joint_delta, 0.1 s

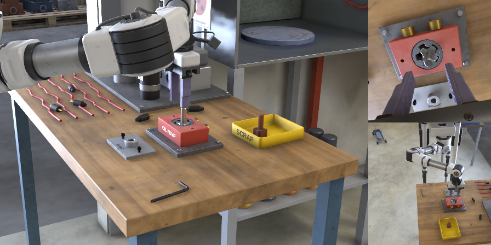R joints 54 102 -85 111 -77 90 58, 698 25 111, 1 0 -100, 1 -100 0, 44. Torso joints 584. Base. Camera 111 -1075 528, 45 82 -36, 88 -48 1

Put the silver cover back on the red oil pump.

R534515530578527501548500
